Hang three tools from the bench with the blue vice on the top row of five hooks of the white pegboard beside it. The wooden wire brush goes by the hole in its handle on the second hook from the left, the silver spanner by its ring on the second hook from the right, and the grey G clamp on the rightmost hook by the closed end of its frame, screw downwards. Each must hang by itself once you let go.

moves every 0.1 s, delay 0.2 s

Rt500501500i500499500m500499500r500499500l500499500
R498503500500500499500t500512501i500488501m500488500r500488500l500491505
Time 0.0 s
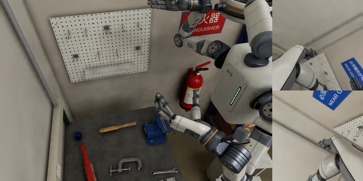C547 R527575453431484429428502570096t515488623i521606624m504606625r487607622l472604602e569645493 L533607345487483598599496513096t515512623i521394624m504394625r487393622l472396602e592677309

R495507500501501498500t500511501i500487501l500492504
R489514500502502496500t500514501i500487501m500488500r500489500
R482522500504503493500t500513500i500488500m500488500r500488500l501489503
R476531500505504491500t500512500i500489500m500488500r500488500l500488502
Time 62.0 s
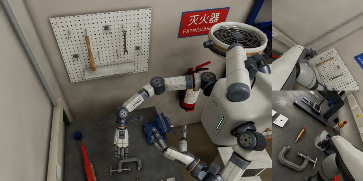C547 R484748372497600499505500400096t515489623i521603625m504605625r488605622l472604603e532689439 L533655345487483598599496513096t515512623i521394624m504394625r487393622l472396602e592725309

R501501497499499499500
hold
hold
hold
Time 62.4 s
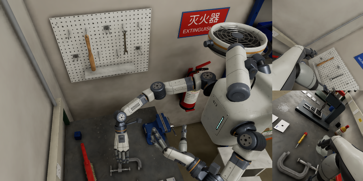C547 R485749369501600496509496400096t515489623i521603625m504605625r488605622l472604603e532691432 L533655345487483598599496513096t515512623i521394624m504394625r487393622l472396602e592725309

R500500500
R500501500
R500504500e500504500 L500504500e500504500
R500510500e500510500 L500510500e500510500
R500517500e500516500 L500517500e500517500
R500522500e500521499 L500522500e501522501
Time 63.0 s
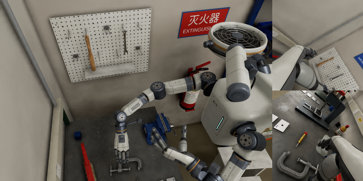C547 R485750369500600497509497400096t515489623i521603625m504605625r488605622l472604603e532692432 L533656345487483598599496513096t515512623i521394624m504394625r487393622l472396602e592725309

R500526500e501524498 L500527500e503525503
R500525500e501523499 L500525500e502523502
R500522499e500522499 L500522500e501521500
R499520500e500521500 L500520500e500520499
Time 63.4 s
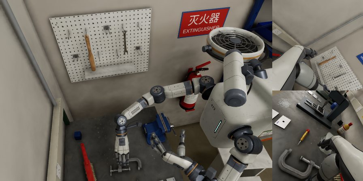C547 R485760369501600497509497400096t515489623i521603625m504605625r488605622l472604603e532701432 L533665345487483598599496513096t515512623i521394624m504394625r487393622l472396602e593735309

R500520500e500520500 L500520500e499520499
R500520500e500520501 L500520500e499520500
R500521500e500521501 L500521500e500521500
R500521500e500521500 L500521500e500521500
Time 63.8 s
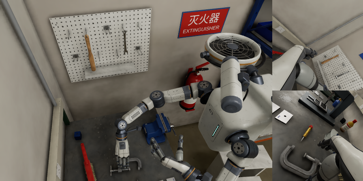C547 R485769369500600497509497400096t515489623i521603625m504605625r488605622l472604603e533710431 L533675345487483598599496513096t515512623i521394624m504394625r487393622l472396602e593744309

R500520500e500520500 L500520500e500520500
R500517500e500519501 L500518500e499518499
R500512500e499516503 L500512500e496515497
R500506500 L500505500
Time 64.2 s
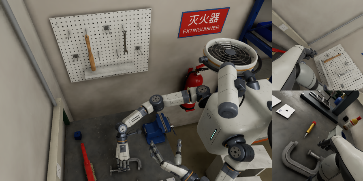C547 R485778369500600497509497400096t515489623i521603625m504605625r488605622l472604603e533719431 L533684345487483598599496513096t515512623i521394624m504394625r487393622l472396602e593753309

hold
R500500500
hold
hold
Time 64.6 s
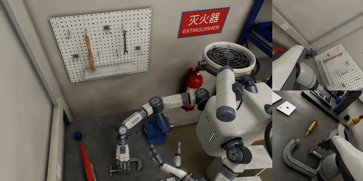C547 R485781369500600497509497400096t515489623i521603625m504605625r488605622l472604603e532723432 L533687345487483598599496512096t515512623i521394624m504394625r487393622l472396602e592757309

R500501500
R500503500500499500500
R500505499500498500500
R500505498500498500500
R500505498500498500500
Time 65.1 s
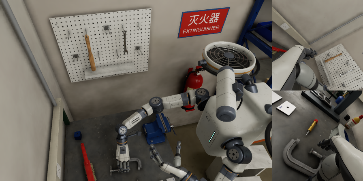C547 R485782369500600497509497400096t515489623i521603625m504605625r488605622l472604603e532723431 L533687345487483598599496513096t515512623i521394624m504394625r487393622l472396602e592757309

R500506499500498500500
R501506499
R500506500
R500506500
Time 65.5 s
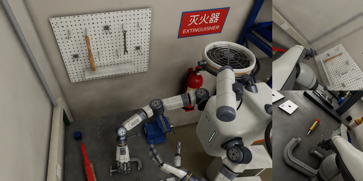C547 R485784368501600497513497401096t515489623i521603625m504605625r488605622l472604603e533724428 L533687345487483598599496513096t515512623i521394624m504394625r487393622l472396602e592757309

R500506500
R500505500
R500505500
R500506500
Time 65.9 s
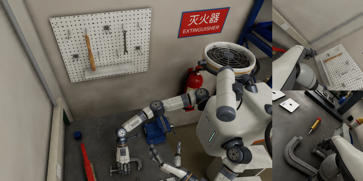C547 R485787368501600497513497401096t515489623i521603625m504605625r488605622l472604603e533726426 L533687345487483598599496513096t515512623i521394624m504394625r487393622l472396602e592757309

R500506500
R500505500
R500505500
R500506500t500502501
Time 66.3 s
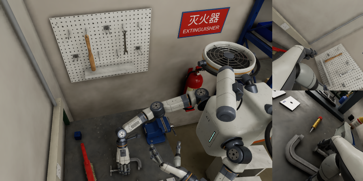C547 R485789368501600497513497401096t515489623i521603625m504605625r488605622l472604603e534727425 L533687345487483598599496513096t515512623i521394624m504394625r487393622l472396602e592757309

R500507500
R500500501t500502501
hold
hold
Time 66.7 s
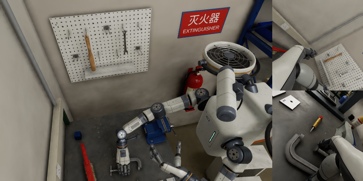C547 R485790368500600497513496401096t516488623i521603625m504604625r488605622l472604603e535727423 L533687345487483598599497513096t515512623i521394624m504394625r487393622l472396602e592757309

Rt499501500
hold
hold
Rt500508501i500497500m500495500r500496500l500497502
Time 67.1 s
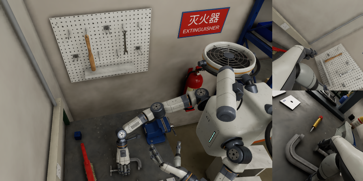C547 R485790368501600497513497401096t515490624i521603625m504604625r488605622l472604603e534727424 L533687345487483598599496513096t515512623i521394624m504394625r487393622l472396602e592757309

Rt500509501i500497500
Ri500498500m500495500r500496500l500497502
Rt500507501m500495500r500496500l500497502
Rt500507501i500508498m500495500r500496500l500496502
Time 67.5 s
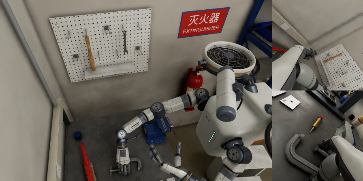C547 R485790368501600497513497401091t515493624i521598627m504601625r488602622l472601604e534727424 L533687345487483598599496513096t515512623i521394624m504394625r487393622l472396602e592757309

Rm500495500r500496500l500496502
Rt500507500m500495500r500496500
R500501499t500507500m500495500r500496500l501497501
Rt500507501m500495500r500495500l501496502
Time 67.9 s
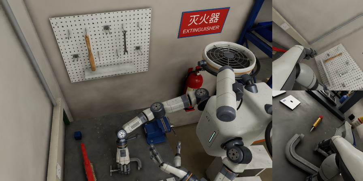C547 R485790368501600497513497401087t515496624i521599626m504596625r488598622l472598606e534727424 L533687345487483598599496513096t515512623i521394624m504394625r487393622l472396602e592757309

Rt500508501m500495500r500495500
R501501500m500495500r500495500l500492502
Rt500506500m499500500r500495500l500492501
R500501500499500500500t500507501i500498501m500498500r500501500l500501500
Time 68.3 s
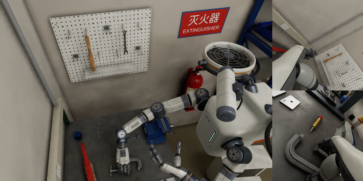C547 R485790368501600497513497401081t515500624i521603625m504589625r488592622l473593608e534727424 L533687345487483598599496513096t515512623i521394624m504394625r487393622l472396602e592757309

Rt501521500i500490502m500495499l500505499
Rt502535497i500483504m500491499l500503500
Rt502538495i500483503m500489498r500496500
Rt502536495i500487502m500485498r500494500
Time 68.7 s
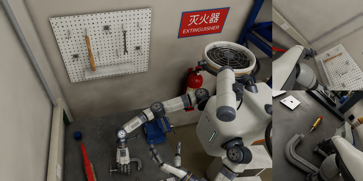C547 R485790368500600497513497401077t515502625i521600626m504588625r488590622l472592608e534727424 L533687345487483598599496513096t515512623i521394624m504394625r487393622l472396602e592757309

Rm500484498l500498501
Rt501536494r500494500
hold
Rl500498501
R500498500500500500500
